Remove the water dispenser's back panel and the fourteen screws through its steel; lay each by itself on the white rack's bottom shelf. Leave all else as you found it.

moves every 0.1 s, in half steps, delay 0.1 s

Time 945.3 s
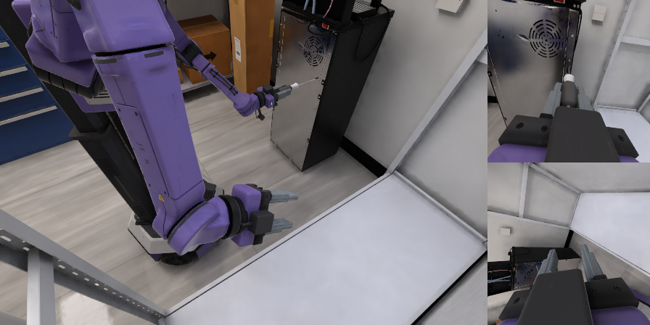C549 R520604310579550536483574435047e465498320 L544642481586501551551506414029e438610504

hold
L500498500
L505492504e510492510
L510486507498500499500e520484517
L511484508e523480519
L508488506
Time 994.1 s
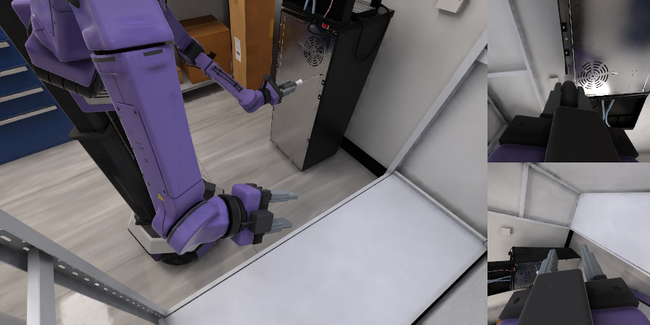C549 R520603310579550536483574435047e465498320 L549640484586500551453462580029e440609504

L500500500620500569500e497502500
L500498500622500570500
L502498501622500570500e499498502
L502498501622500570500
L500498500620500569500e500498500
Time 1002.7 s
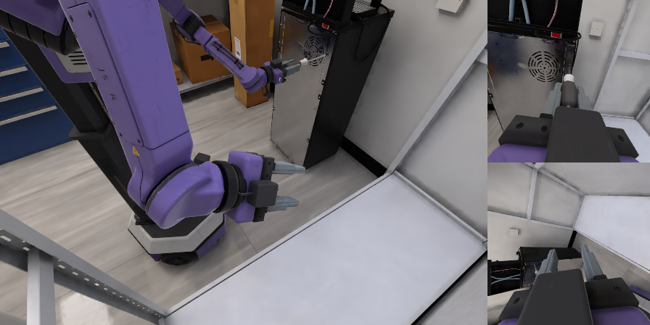C549 R520583310579550536483574435047e465477320 L550617485586501551551506414029e444585507

hold
hold
L500498500
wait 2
L503498502
L505498504494500495500
L506498505460500476500
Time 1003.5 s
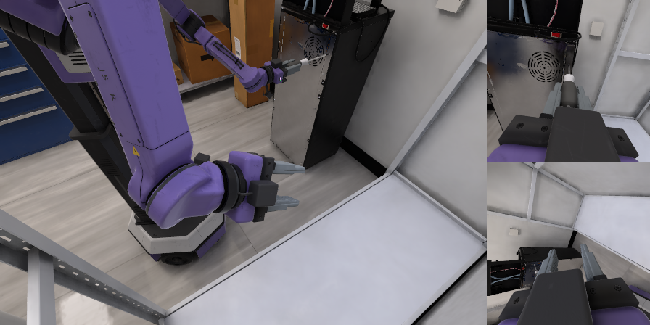C549 R520583310579550536483574435047e465477320 L551617485586501551551505414029e444585507

L506500505432500458500e498502496
L506500505433500459500
hold
hold
hold
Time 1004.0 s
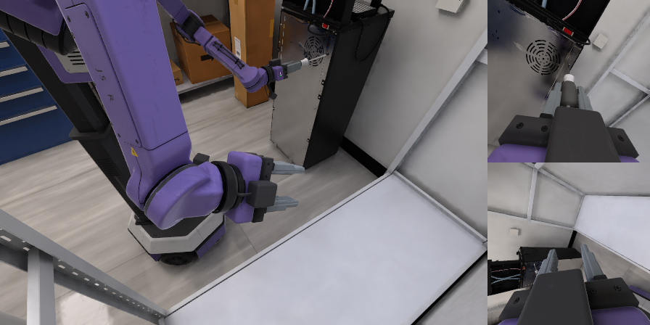C549 R520583310579550536483574435047e465477320 L551617485586501551549468419029e444586507

hold
hold
L506498505459500475500
L508498506419500452500e500502497
L508498506389500432500e498504496
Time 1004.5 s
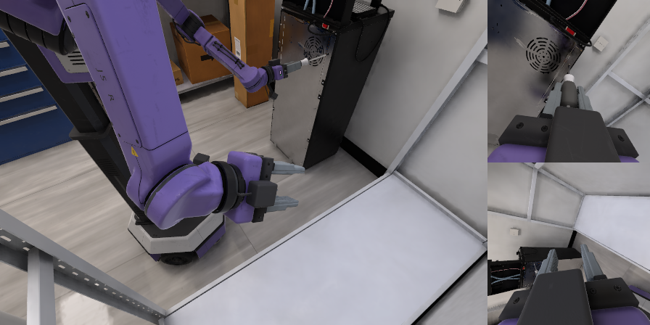C549 R520583310579550536483574435047e465477320 L551617485586501551546456423029e444586507

L508498506376500426500e496504495
L506498505371500422500e498504496
R502500501 L506498505370500421500e497502498
L506500505370500421500e498502496
L506500505368500423500e498502496
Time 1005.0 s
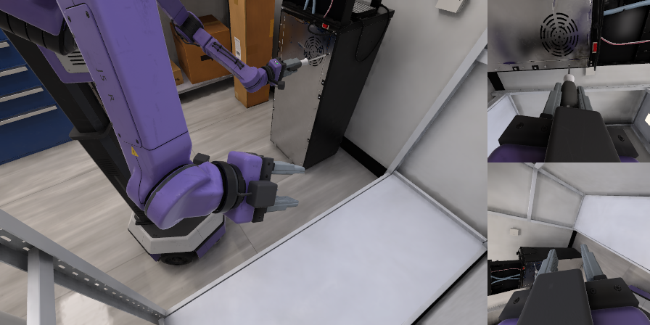C549 R520583310579550536483574435047e465477320 L551617485586500551508401488029e443586506

L506498505368500423500e498502499
L506498505367500421500e498502499
L506500505367500421500e500502497
L506500505367500421500e500502497
L506500505368500423500e500502497
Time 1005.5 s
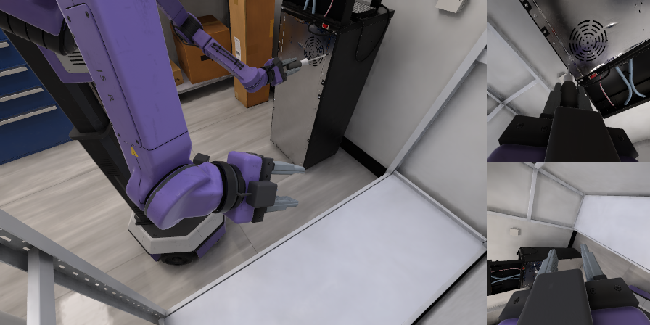C549 R520583310579550536483574435047e465477320 L551617485586500551460438567029e442587506

L506500505368500423500e500502497
L506500505368500423500e500502497
R502500501 L506500505368500423500e500502497
L506500505368500423500e500500497
L506500505368500423500e500500497
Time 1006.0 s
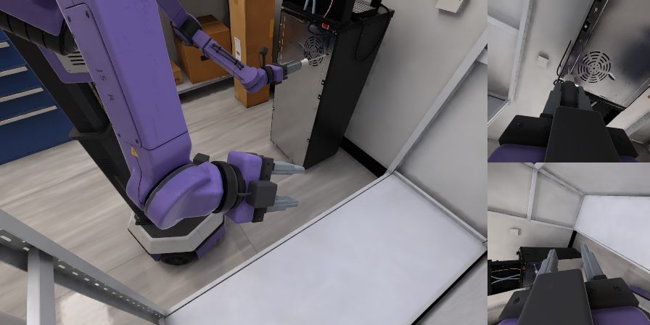C549 R520583310579550536483574435047e465477320 L551617485586500551452535580029e441588505

L506500505368500423500e500500497
L506500505376500426500e498502499
L502500501416500449500
L497500500462500478500
L496498499503500502500
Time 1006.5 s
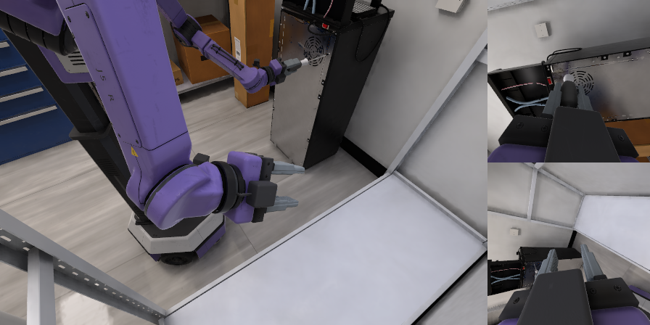C549 R520583310579550536483574435047e465477320 L551617485585500552482594530029e441588504

L497498500530502517500
L498500499561500534500
L498500499587500550500e500500500
L500500500608500563500
L500498500615500566500e498500499
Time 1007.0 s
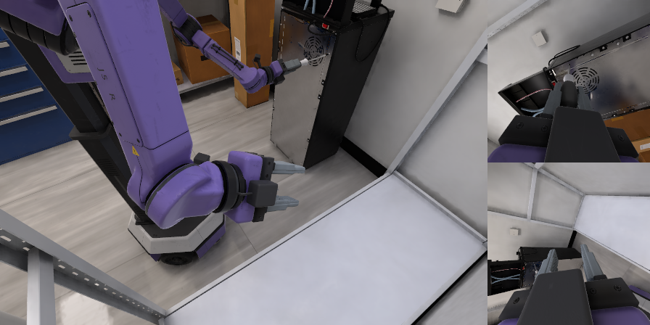C549 R520583310579550536483574435047e465477320 L551617485586500552467577555029e441588505

L500498500619500568500
L500500500620500569500
L500500500622500570500e502498501
L500498500622500570500
L500498500620500569500e499500502
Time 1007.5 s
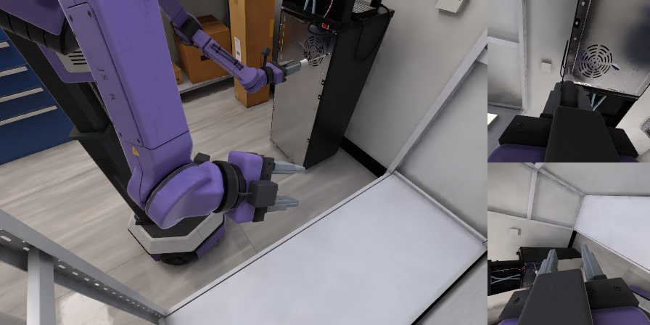C549 R520583310579550536483574435047e465477320 L551617485586499551449493586029e441588505

L500498500620500569500
L500500500620500569500e500500503
L500500500620500569500
L500498500620500569500e500498503
L502498501622500570500
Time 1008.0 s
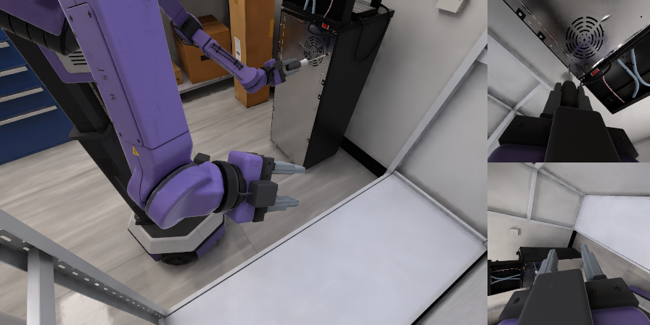C549 R520583310579550536483574435047e465477320 L551617485586500551473415545029e442587506

L500498500622500570500e502498501
L500500500622500570500
L499500502620500569500e500498503
L499500502620500569500
L499500502620500569500e500498503
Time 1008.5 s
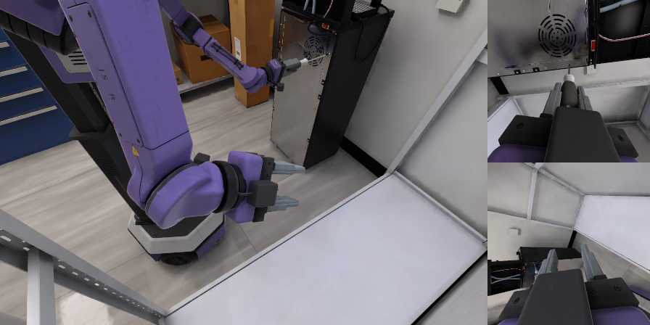C549 R520583310579550536483574435047e465477320 L551617485586500551520408466029e442587506

L500498500622500570500
L500498500622500570500e503498500
L500498500622500570500
L500498500620500569500
L502498501617500567500e504498501
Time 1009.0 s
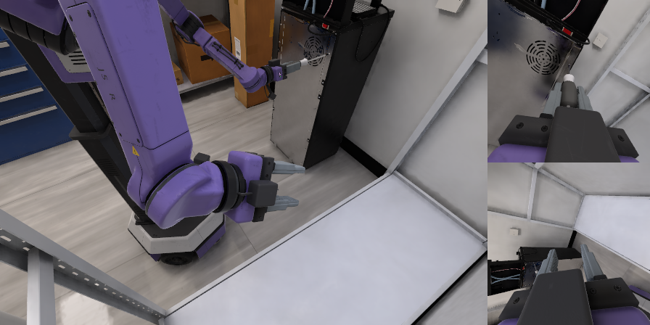C549 R520583310579550536483574435047e465477320 L550617485586501551550480416029e443586507

L503498502596500555500
L506500505570500540500
L506500505541500522500
hold
hold
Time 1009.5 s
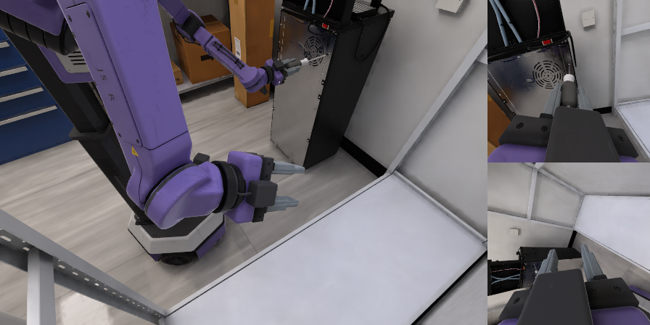C549 R520583310579550536483574435047e465477320 L551617485586500551547542422029e444586507

hold
hold
L506498502460500476500
L508498503421500453500e498502496
L508498503387500434500e495504496
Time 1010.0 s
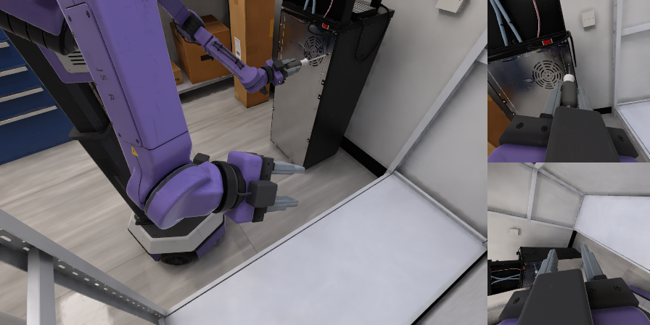C549 R520583310579550536483574435047e465477320 L551617485586500551547540421029e444586507

L506498505374500424500e495504496
L506498505371500422500e496502499
L506500505370500421500e496502499
L506498505370500421500e497502498
L506498505368500420500e497502498
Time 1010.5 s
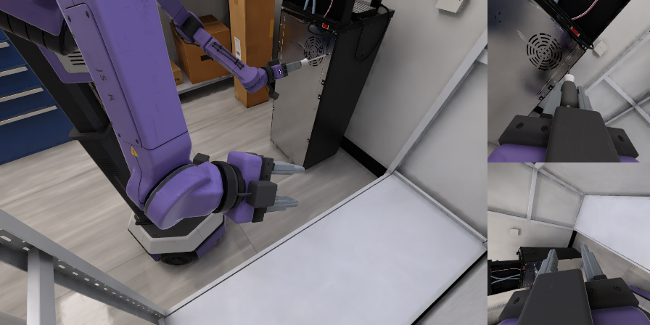C549 R520583310579550536483574435047e465477320 L551617485586501551542442430029e443586506

L506498505367500421500e497502498
L506498505367500421500e497502498
L506498505367500421500e497502498
L506500505368500420500e498500499
L506500505370500421500e500502497
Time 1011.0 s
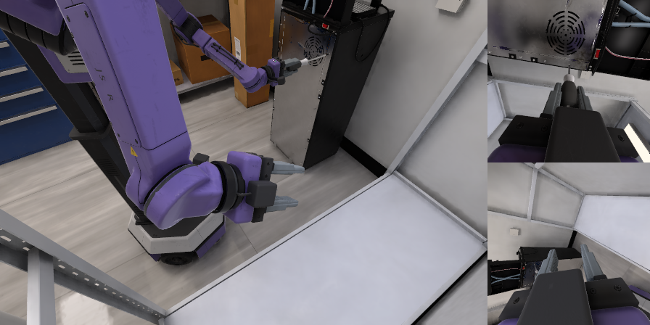C549 R520583310579550536483574435047e465477320 L551617485586500551496400507029e442587506

L506500505368500423500e500502497
L506498505368500423500e498502499
L506498505367500421500e500500497
L506500505367500421500e500502497
L506500505367500421500e500500497
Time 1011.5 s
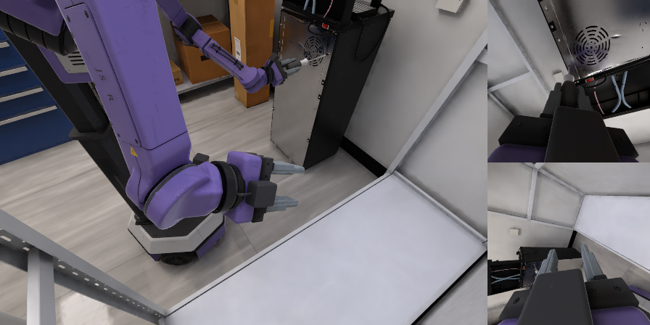C549 R520583310579550536483574435047e465477320 L551617485586500551454455577029e441588505

L506500505367500421500e500502497
L506498505368500423500e500500497
L506500505368500423500e500502497
L506500505368500423500e498500499
L506500505367500421500e498500499
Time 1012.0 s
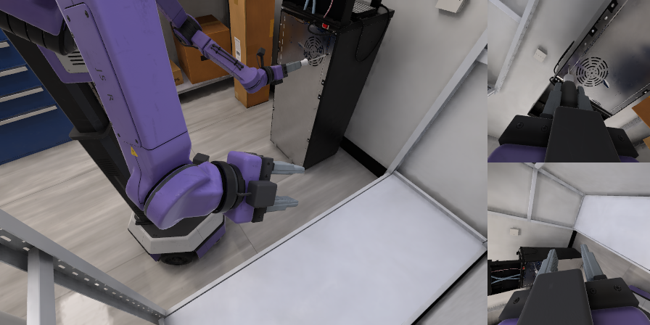C549 R520583310579550536483574435047e465477320 L551617485586500552457554572029e441588504

L506500505376500426500e498500499
L502500501414500448500
L497500500460500476500
L497498500502500501500
L497498500530500517500
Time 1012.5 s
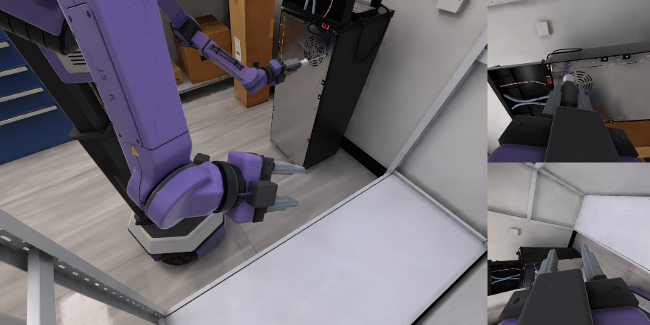C549 R520583310579550536483574435047e465477320 L551617485585500552485595526029e441589504

L498498499561500534500e499500502
L498498499587500550500
L498500499606500562500e497500500
L500500500615500566500
L500500500620500569500e499498502
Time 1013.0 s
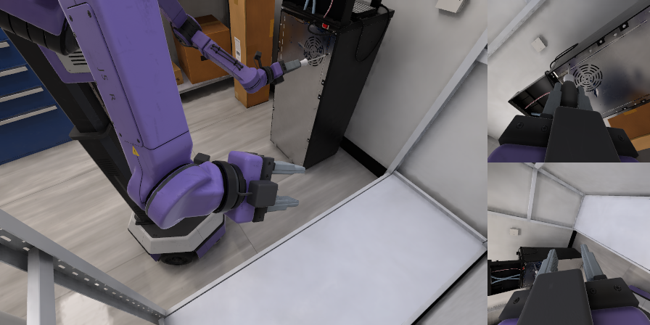C549 R520583310579550536483574435047e465477320 L550617485586500552461564566029e441588504

L502500501622500570500
L500498500622500570500e500498503
L500498500620500569500
L500498500620500569500e499498502
L500500500620500569500
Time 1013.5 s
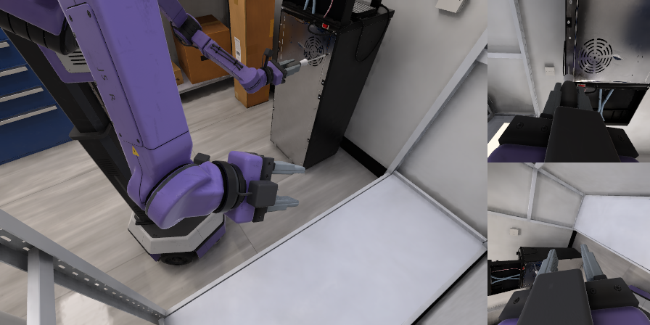C549 R520583310579550536483574435047e465477320 L550617485586499551451474583029e441588505

L500500500620500569500e499500502
L500500500620500569500
L500498500622500570500
L502498501622500570500e500498503
L500498500622500570500
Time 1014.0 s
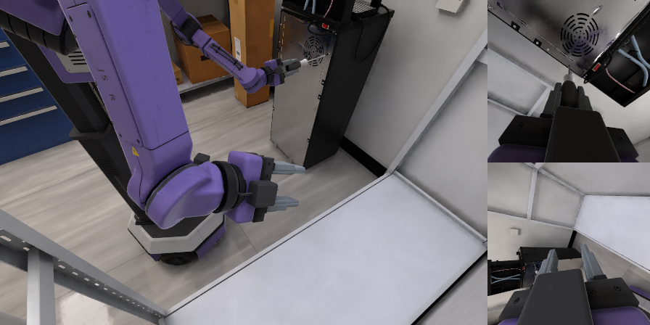C549 R520583310579550536483574435047e465477320 L550617485586500551482406530029e441588505

L500498500620500569500
L500498500620500569500e500498503
L502500501620500569500
L500500500622500570500
L500500500622500570500e502498501
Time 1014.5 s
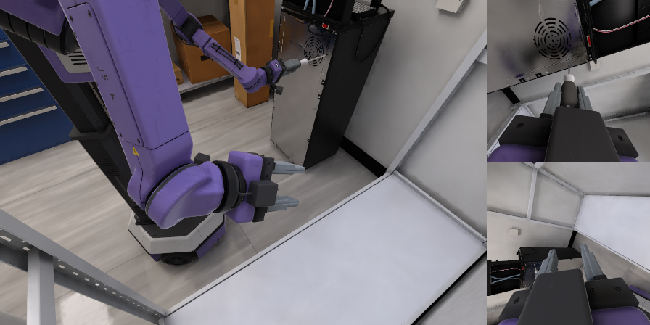C549 R520583310579550536483574435047e465477320 L550617485586500551529418451029e442587506

L499498502622500570500
L500498503620500569500e499500502
L500498500620500569500
L502498501617500567500
L503498502596500555500e504496501
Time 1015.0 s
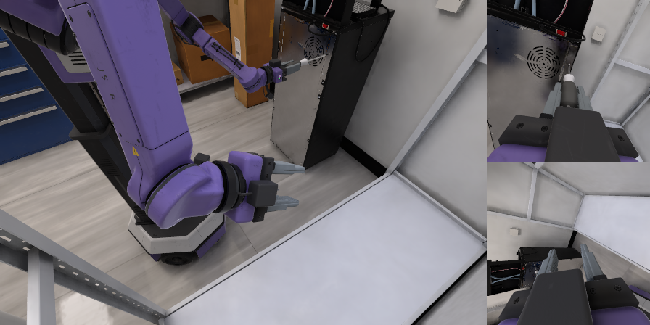C549 R520583310579550536483574435047e465477320 L550617485586501551551499414029e442587506

L506500505570500540500
L506500505541500522500
hold
hold
L503498502502500501500
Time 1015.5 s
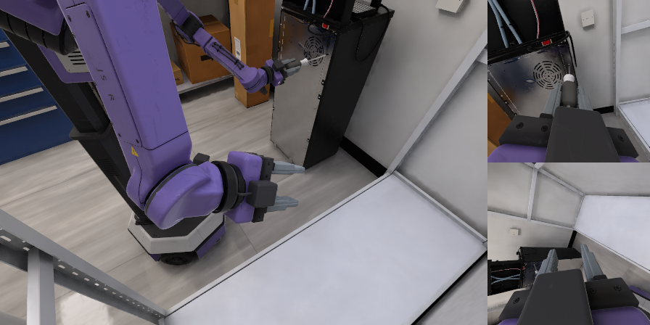C549 R520583310579550536483574435047e465477320 L551617485586500552546543423029e443586506

hold
hold
hold
L505500504459500475500
L506500505421500453500e498502499
